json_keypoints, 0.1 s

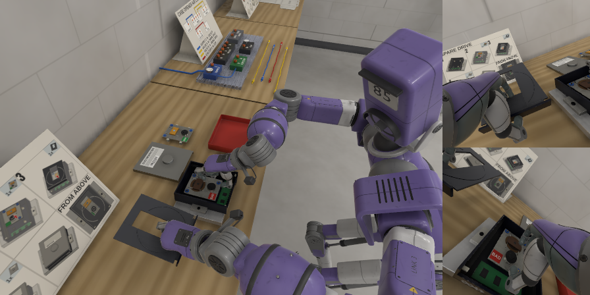R 569 120 915, 12 -4 -99, 99 1 12, 31, tips 16 15 107, 16 79 108, 6 43 74, -10 40 66. L 588 340 950, 20 -29 -94, -98 -1 -21, 25, tips 16 -19 107, 17 -75 107, 6 -45 62, -10 -43 55. Base. Camera 411 643 1603, 18 -70 -69, -96 -28 4
{"right": {"points": [554.4, 124.2, 1034.2, 543.6, 119.6, 912.1, 594.2, 119.9, 918.3], "thumb": [15.9, 15.1, 107.2], "index": [15.8, 78.7, 107.7], "middle": [6.1, 43.4, 74.1], "ring": [-10.1, 40.1, 65.7]}, "left": {"points": [564.0, 375.3, 1062.2, 565.8, 340.3, 945.2, 610.3, 340.7, 954.7], "thumb": [16.2, -19.3, 106.7], "index": [16.7, -74.8, 107.0], "middle": [6.2, -44.8, 62.4], "ring": [-10.1, -43.2, 55.3]}, "base": [0.0, 0.0, 0.000]}

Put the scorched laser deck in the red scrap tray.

{"right": {"points": [554.6, 124.2, 1028.3, 543.6, 119.6, 906.2, 594.2, 120.0, 912.2], "thumb": [15.2, 15.5, 107.1], "index": [15.8, 78.6, 107.7], "middle": [6.1, 43.8, 73.8], "ring": [-10.0, 40.2, 65.4]}, "left": {"points": [563.9, 375.1, 1062.5, 573.2, 340.2, 947.0, 602.8, 340.5, 953.3], "thumb": [17.2, -31.3, 103.6], "index": [18.2, -64.0, 103.3], "ring": [-10.0, -42.4, 55.9]}, "base": [0.0, -0.2, 0.000]}
